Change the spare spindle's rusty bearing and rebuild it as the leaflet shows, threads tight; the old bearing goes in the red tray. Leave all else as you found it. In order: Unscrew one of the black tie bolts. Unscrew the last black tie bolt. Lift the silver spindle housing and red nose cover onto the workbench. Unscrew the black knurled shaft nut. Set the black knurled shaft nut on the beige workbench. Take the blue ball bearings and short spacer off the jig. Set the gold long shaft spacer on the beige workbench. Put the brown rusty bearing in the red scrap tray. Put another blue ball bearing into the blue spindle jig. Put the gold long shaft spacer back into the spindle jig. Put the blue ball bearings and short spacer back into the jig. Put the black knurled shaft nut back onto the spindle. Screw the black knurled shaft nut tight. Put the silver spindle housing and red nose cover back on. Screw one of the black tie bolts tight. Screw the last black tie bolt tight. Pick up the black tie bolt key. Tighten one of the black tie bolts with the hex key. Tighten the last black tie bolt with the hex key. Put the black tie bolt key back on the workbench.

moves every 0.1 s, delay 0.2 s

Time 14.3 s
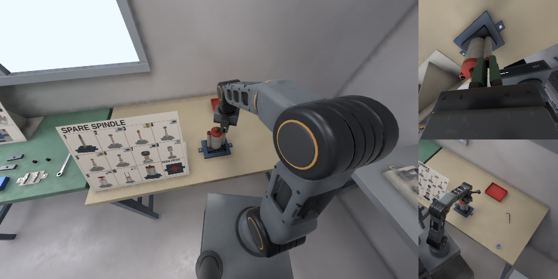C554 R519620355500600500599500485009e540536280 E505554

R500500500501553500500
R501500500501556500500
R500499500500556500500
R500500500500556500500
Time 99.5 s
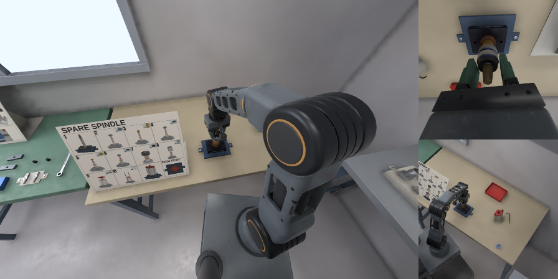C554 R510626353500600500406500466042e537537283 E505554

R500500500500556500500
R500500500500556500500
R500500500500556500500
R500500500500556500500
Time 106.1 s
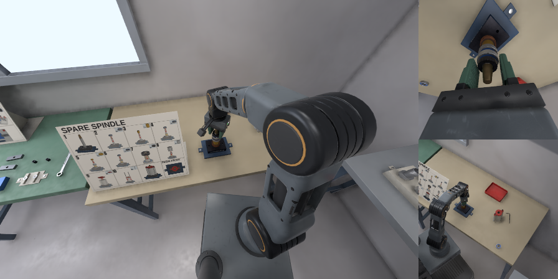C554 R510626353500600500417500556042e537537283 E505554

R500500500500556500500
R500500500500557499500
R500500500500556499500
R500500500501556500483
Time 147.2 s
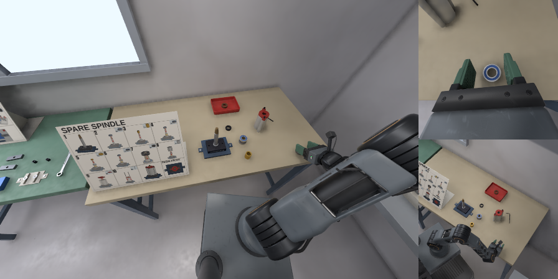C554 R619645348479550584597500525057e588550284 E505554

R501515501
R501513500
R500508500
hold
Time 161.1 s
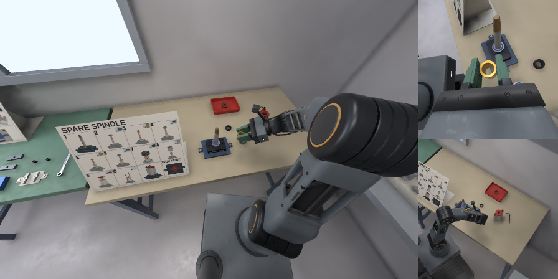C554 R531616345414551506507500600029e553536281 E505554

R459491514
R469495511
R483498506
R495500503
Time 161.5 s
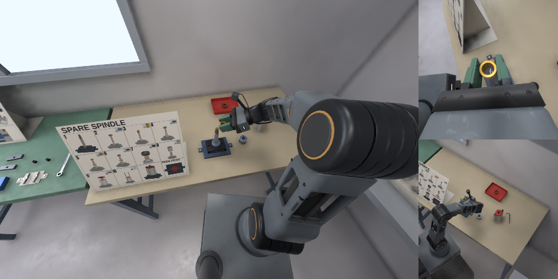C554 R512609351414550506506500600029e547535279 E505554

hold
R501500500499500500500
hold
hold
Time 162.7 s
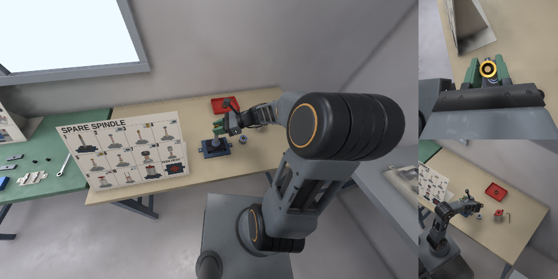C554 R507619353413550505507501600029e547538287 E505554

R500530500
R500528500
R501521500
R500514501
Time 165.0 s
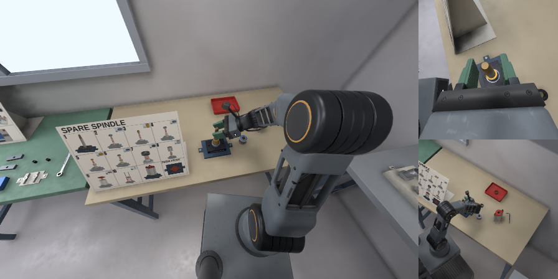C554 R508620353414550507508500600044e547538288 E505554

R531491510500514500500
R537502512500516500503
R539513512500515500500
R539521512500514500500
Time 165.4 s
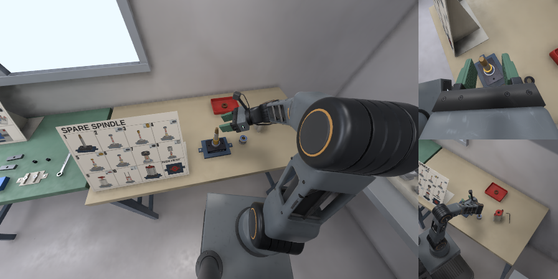C554 R517612356416550519522500598050e549536280 E505554

R535527511500512500500
R532530509500510500504
R527529508500508500500
R522527507500506500500
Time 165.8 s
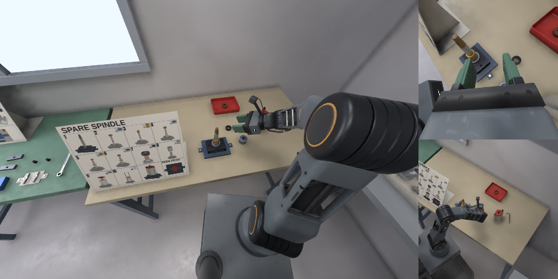C554 R534619361421550536542500591053e553537284 E505554

R516526505500505500500
R512525503
R506524501500502499500
R502520501
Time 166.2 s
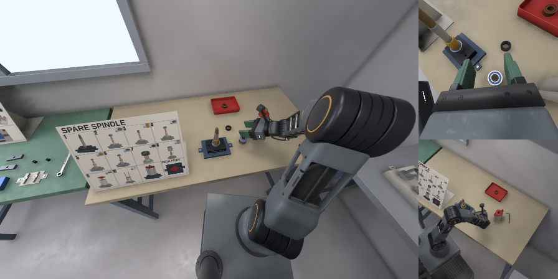C554 R543630364425550543550500587057e559541293 E505554

R500512500
hold
hold
hold
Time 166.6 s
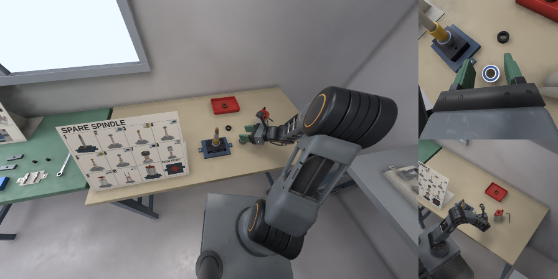C554 R545640364426550545552500586057e562545298 E505554

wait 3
R500508500
R500517500
R500520500
R500518500
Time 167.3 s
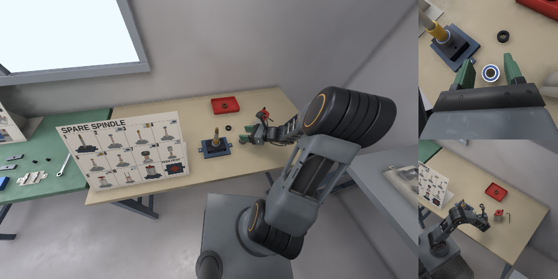C554 R545641364426550545552500586057e563546299 E505554

R500518499
R500517500
R500510500
hold
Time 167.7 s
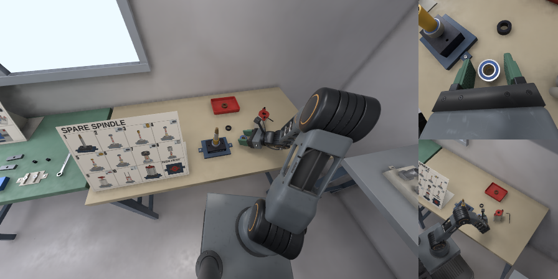C554 R545649364426550545552500586057e565550305 E505554

hold
R500500500500500500475
hold
hold
hold
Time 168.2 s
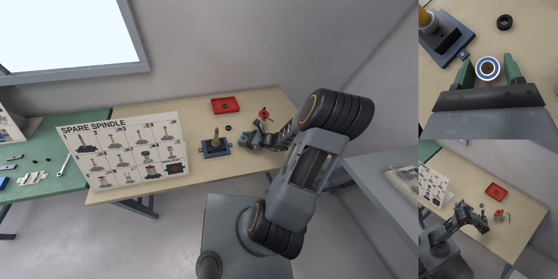C554 R545652364426550545552500586057e566551306 E505554

hold
hold
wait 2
R500489500
R499477500
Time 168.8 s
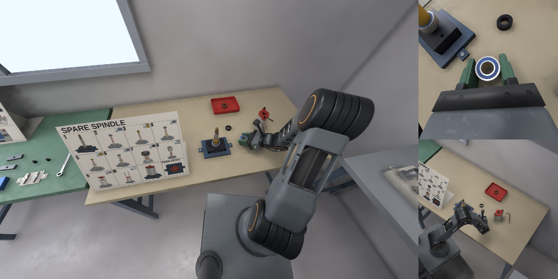C554 R545652364426550545552500586042e566552306 E505554

R495469498500498500500
R490468497500496500500
R483469495500494500500
R477470493500492500500
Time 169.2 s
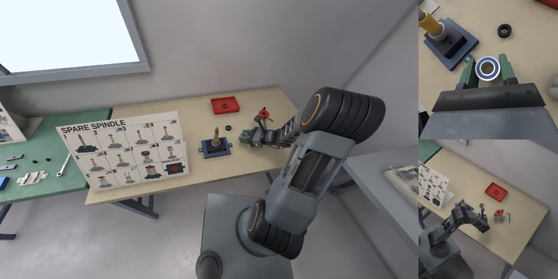C554 R545644364426550544551500586042e563547301 E505554

R469467491500489500500
R463462489500486500500
R459458488500484500500
R460459488500485501500
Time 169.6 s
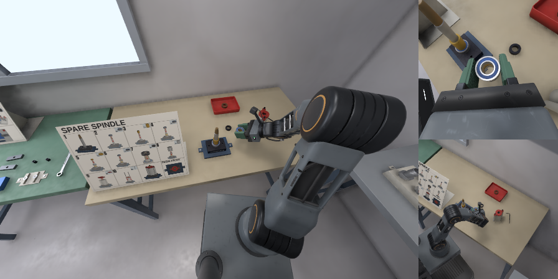C554 R535630361421551535541500591042e556540292 E505554

R464463489500487501500
R470469491500489501500
R479479494500492501500
R485486496500494501500
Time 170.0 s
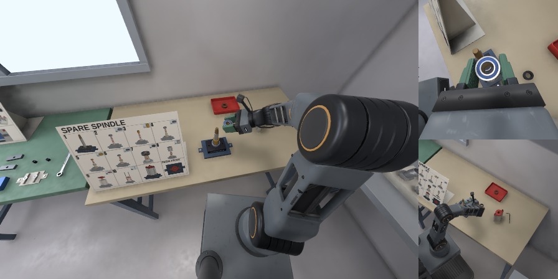C554 R518613356416551517520500598042e549536281 E505554

R487489496500495501500
R487493496500495501500
R492504497
R497512499
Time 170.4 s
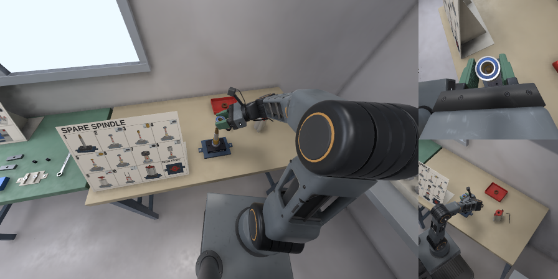C554 R510606354414550509510500599042e547535278 E505554

R499510500500499500500
hold
hold
hold
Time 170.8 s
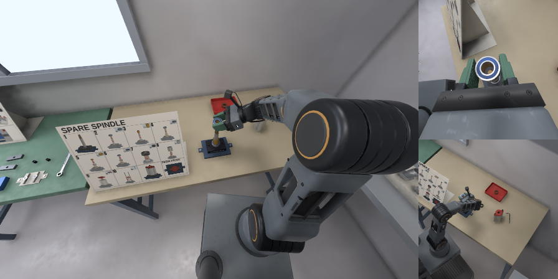C554 R507609353414550506507500600042e546536281 E505554

R501507500
R501514500
R501519500
R500521499
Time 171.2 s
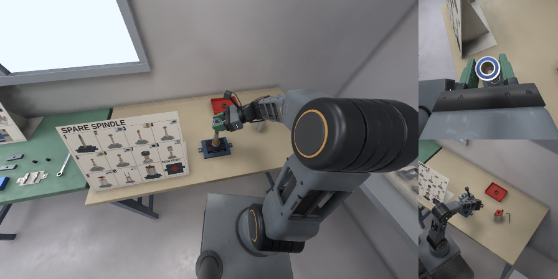C554 R507610353414550506507500600042e547536282 E505554

R500522499
R500523500
R500525500
R500525500
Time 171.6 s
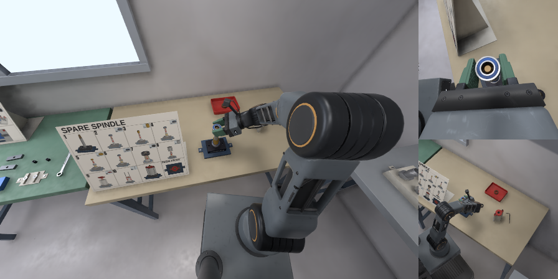C554 R507619353414550506507500600042e547538287 E505554

R500519500
R501512500
R501506500
hold
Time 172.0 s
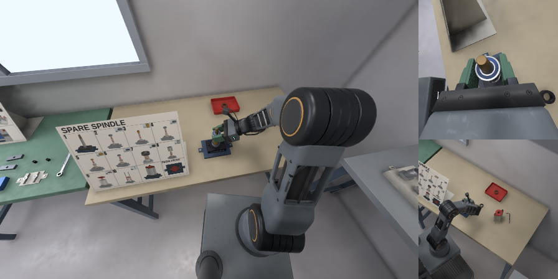C554 R507629353414550506507500600042e547541294 E505554

hold
R500500500
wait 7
R500500500500500500515
hold
hold
hold
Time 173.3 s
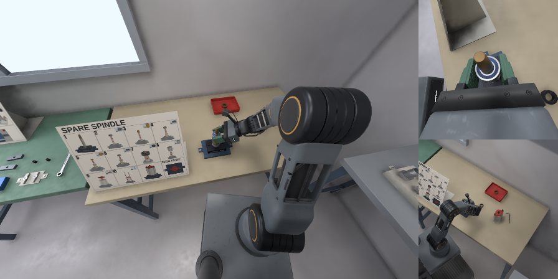C554 R507631353414550506507500600042e547541295 E505554

hold
hold
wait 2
R500487500
R500472500
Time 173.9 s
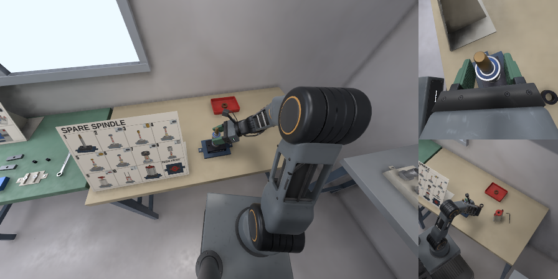C554 R507631353414550506507500600057e547541295 E505554

R500462500
R501459501501500500500
R502462503504497498500
R504468505509493494500
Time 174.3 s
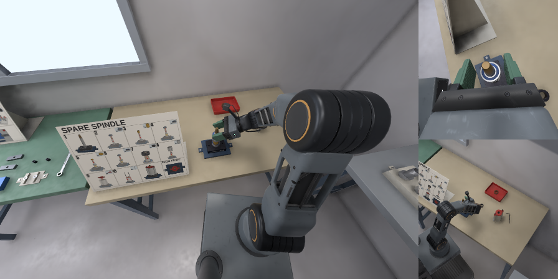C554 R507621353414550506507500600057e547538288 E505554

R507479512517486488500
R511489518525479482500
R514502522529472479500
R516511523530468478497
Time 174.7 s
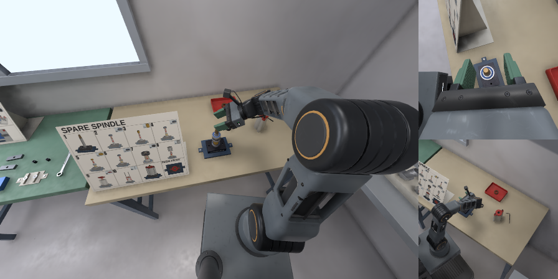C554 R509607355418558504495486599057e546536280 E505554

R516517524528465477500
R517522525525462477500
R517527525522460477500
R518532526520459477497
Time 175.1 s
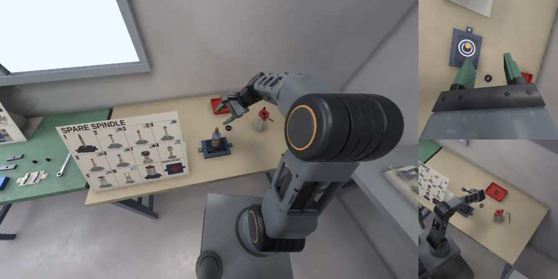C554 R516610365440580501445458572057e545538287 E505554

R518537526517459478500
R518540525514460478500
R516539523509462480500
R513534519505468484500
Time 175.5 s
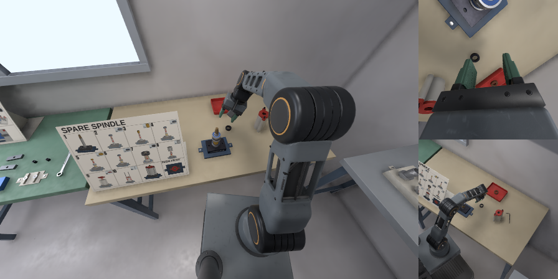C554 R524624376470595500405470513053e543543299 E505554

R510533515502475487500
R507532510501482490500
R504528505501490495500
R502521501
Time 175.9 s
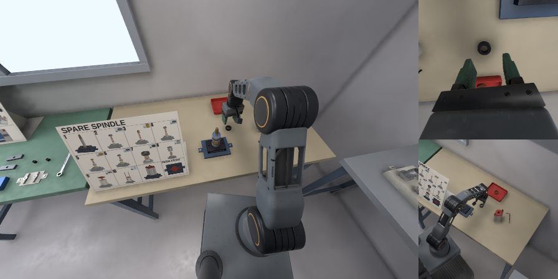C554 R529637384493600500406493467053e540551310 E505554

R501512500500500500500
hold
hold
hold
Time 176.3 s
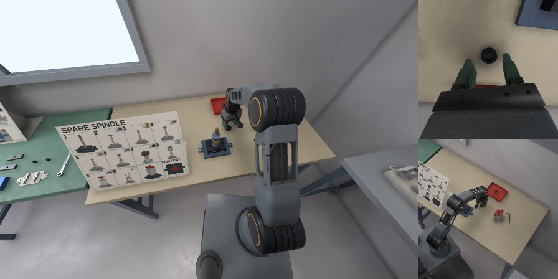C554 R531648386499600500411500455053e539555314 E505554

hold
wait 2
R499508499
R499516500
R499519500
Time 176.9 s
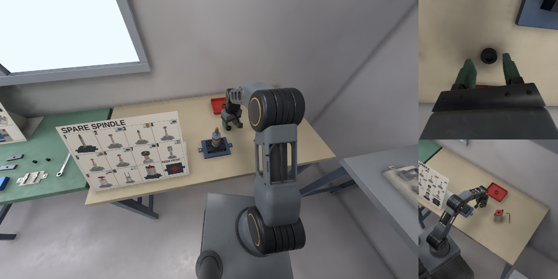C554 R531649386499600500411500455053e539555314 E505554

R499515500
R500509499
R500503500
hold
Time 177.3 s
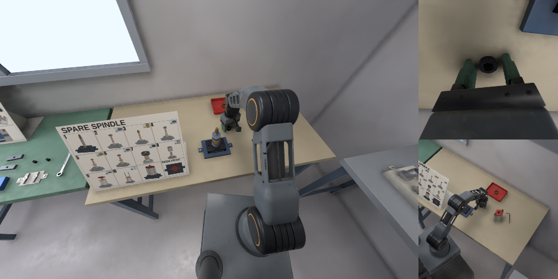C554 R530656386499600500411499455053e538558317 E505554

R500500500500500500472
hold
hold
hold
hold
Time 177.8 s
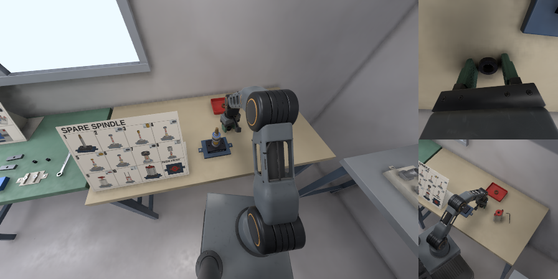C554 R530656386499600500411500455044e538558317 E505554

hold
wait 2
R500488500
R500477500500498500500
R498470496500490500500
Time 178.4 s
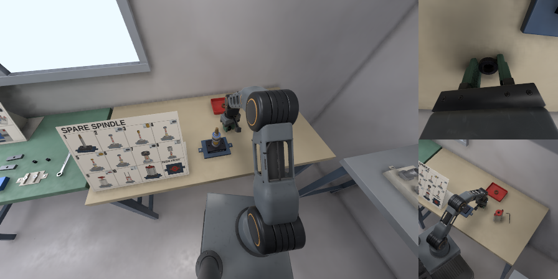C554 R530656386499600500411499455034e538558317 E505554

R495470491500480500500
R491470486500467500500
R489473482500457500500
R488475480500451500500
